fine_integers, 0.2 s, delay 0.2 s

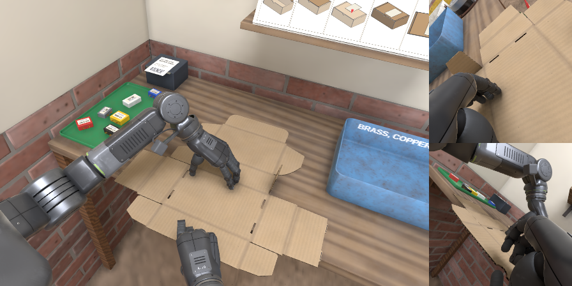R 416 -13 8, 49 36 -79, 63 48 61, 16, tips 17 25 107, 17 69 108, 6 44 75, -10 40 67, -21 39 59. L 611 4 16, 6 -2 -100, -3 100 -2, 95, tips 15 8 124, 21 -101 125, 4 -102 125, -13 -102 122, -27 -100 105. Base. Camera 124 -168 614, 69 24 -68, 37 -93 4
41626,-1254,809,12183,24381,8238,1584,1685,2523,10655,1737,6862,10794,619,4351,7477,-986,4017,6655,-2136,3908,5937,61103,373,1570,-449,30768,-324,9495,1479,816,12381,2097,-10147,12533,353,-10211,12550,-1255,-10209,12195,-2746,-9997,10465,0,0,0

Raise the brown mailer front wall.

44466,743,-486,12427,23416,9006,1582,1686,2517,10657,1735,6824,10714,539,4355,7439,-994,4099,6612,-2067,3912,5979,60991,497,452,-568,30888,-30,9111,1882,417,12491,2100,-10155,12554,237,-10234,12549,-1246,-10148,12180,-2787,-10086,10443,-2,1,0
